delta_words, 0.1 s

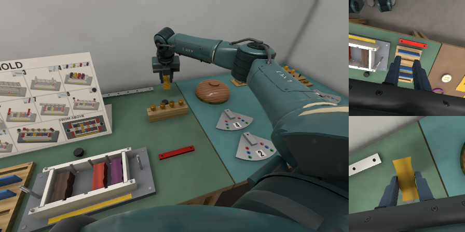R -37 370 630, -3 95 31, 99 -1 10, 32. L -420 223 4, 0 100 1, -96 0 -29, 24. Base. Camera 465, 0 69 72, 100 0 0

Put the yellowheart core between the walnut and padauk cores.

R left 24 up 20 near 50 ccw 1 close 32 L right 0 B500500500
